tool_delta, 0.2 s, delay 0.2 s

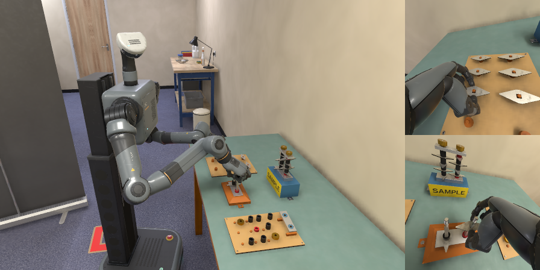R 156 649 982, 4 95 31, 92 8 -37, 11, tips 17 26 108, 25 63 109, 6 45 64, -14 43 57. L 115 736 1323, 16 94 -31, -77 -7 -64, 12, tips 17 -24 108, 25 -63 109, 6 -44 75, -13 -40 67. Base. Camera 754, 0 40 91, 100 0 0

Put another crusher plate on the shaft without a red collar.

R483503552500500500489t501510496i499490495m500500500r500499500 L500500500500500500488t500496499i500504497m500500496r500500495 B500500500
